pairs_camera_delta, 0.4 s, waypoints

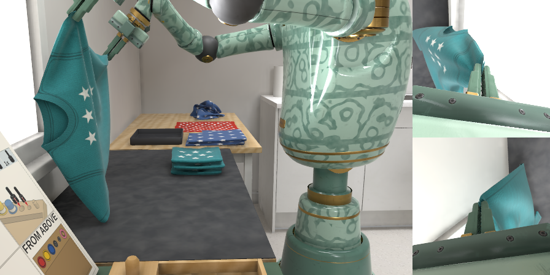R -288 -243 1129, -66 74 11, 75 64 17, 3. L -276 -262 808, -66 75 11, -75 -65 -8, 4. Base. Camera 1180, -1 -98 -20

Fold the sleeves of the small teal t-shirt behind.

R: position x=+1 y=+0 z=+0 rotation rx=+0.0 ry=-0.1 rz=+0.1 grip=-3 | L: position x=+0 y=+0 z=+0 rotation rx=+0.2 ry=+0.0 rz=-0.7 grip=-3 | base forward=+0 left=+0 turn_left=+0.0
